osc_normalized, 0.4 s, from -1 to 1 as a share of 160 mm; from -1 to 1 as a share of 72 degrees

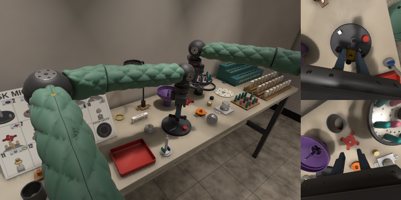R 897 -255 124, 0 0 -100, 6 -100 0, 33. L 707 -87 83, 0 0 -100, -89 45 0, 26. Camera 104 273 587, 80 -28 -54, -31 -95 4

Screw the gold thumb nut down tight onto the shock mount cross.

[0.000, -0.001, 0.000, 0.000, 0.000, 0.000, 0.39, -0.001, -0.001, 0.000, 0.003, -0.004, -0.672, 1.00]
